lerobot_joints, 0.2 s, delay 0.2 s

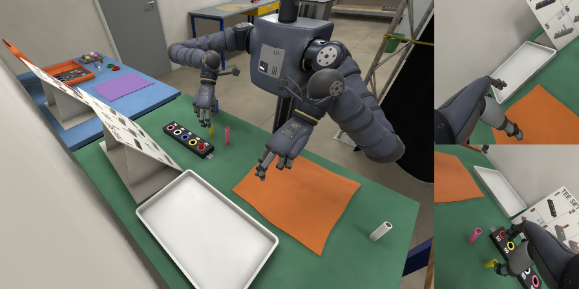R joints 81 31 -80 124 -124 78 -122, 451 -2 930, 0 0 -100, 83 56 0, 59, tips 15 7 125, 24 80 126, 6 81 125, -10 40 66, -22 39 60. L joints 32 56 -2 124 58 -102 29, 474 350 987, 0 0 -100, -100 0 0, 96, tips 15 12 123, 23 -106 124, 6 -106 125, -10 -40 66, -21 -39 60. Torso joints 619. Base. Camera 794 553 1401, -40 -61 -68, -80 60 -6
{"right_j1.pos": 81.4, "right_j2.pos": 31.4, "right_j3.pos": -79.9, "right_j4.pos": 123.7, "right_j5.pos": -124.4, "right_j6.pos": 78.3, "right_j7.pos": -121.8, "right_grip.pos": 61, "right_thumb_x.pos": 15.0, "right_thumb_y.pos": 6.8, "right_thumb_z.pos": 124.6, "right_index_x.pos": 23.9, "right_index_y.pos": 80.1, "right_index_z.pos": 125.8, "right_middle_x.pos": 6.0, "right_middle_y.pos": 80.9, "right_middle_z.pos": 125.5, "right_ring_x.pos": -9.8, "right_ring_y.pos": 40.5, "right_ring_z.pos": 66.1, "right_little_x.pos": -21.6, "right_little_y.pos": 38.8, "right_little_z.pos": 59.9, "left_j1.pos": 31.6, "left_j2.pos": 56.2, "left_j3.pos": -1.5, "left_j4.pos": 123.9, "left_j5.pos": 57.6, "left_j6.pos": -102.3, "left_j7.pos": 29.2, "left_grip.pos": 100, "left_thumb_x.pos": 15.1, "left_thumb_y.pos": 12.3, "left_thumb_z.pos": 123.0, "left_index_x.pos": 23.2, "left_index_y.pos": -105.5, "left_index_z.pos": 124.3, "left_middle_x.pos": 5.9, "left_middle_y.pos": -106.2, "left_middle_z.pos": 125.3, "left_ring_x.pos": -10.0, "left_ring_y.pos": -40.3, "left_ring_z.pos": 66.2, "left_little_x.pos": -21.0, "left_little_y.pos": -38.6, "left_little_z.pos": 59.9, "t1.pos": 618.5, "forward.pos": 0.0, "left.pos": 0.0, "turn_left.pos": 0.0}

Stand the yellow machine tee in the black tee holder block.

{"right_j1.pos": 78.7, "right_j2.pos": 35.5, "right_j3.pos": -81.6, "right_j4.pos": 129.0, "right_j5.pos": -128.1, "right_j6.pos": 78.3, "right_j7.pos": -118.7, "right_grip.pos": 49, "right_thumb_x.pos": 15.0, "right_thumb_y.pos": 14.8, "right_thumb_z.pos": 124.5, "right_index_x.pos": 23.9, "right_index_y.pos": 77.2, "right_index_z.pos": 125.9, "right_middle_x.pos": 6.0, "right_middle_y.pos": 77.4, "right_middle_z.pos": 125.5, "right_ring_x.pos": -9.8, "right_ring_y.pos": 39.5, "right_ring_z.pos": 66.1, "right_little_x.pos": -20.5, "right_little_y.pos": 38.8, "right_little_z.pos": 59.9, "left_j1.pos": 31.6, "left_j2.pos": 56.2, "left_j3.pos": -1.5, "left_j4.pos": 123.9, "left_j5.pos": 57.6, "left_j6.pos": -102.3, "left_j7.pos": 29.2, "left_grip.pos": 100, "left_thumb_x.pos": 15.0, "left_thumb_y.pos": 12.0, "left_thumb_z.pos": 123.1, "left_index_x.pos": 23.1, "left_index_y.pos": -105.7, "left_index_z.pos": 124.2, "left_middle_x.pos": 6.0, "left_middle_y.pos": -106.2, "left_middle_z.pos": 125.3, "left_ring_x.pos": -10.3, "left_ring_y.pos": -40.1, "left_ring_z.pos": 65.7, "left_little_x.pos": -20.6, "left_little_y.pos": -38.6, "left_little_z.pos": 59.7, "t1.pos": 618.5, "forward.pos": 0.0, "left.pos": 0.0, "turn_left.pos": 0.0}
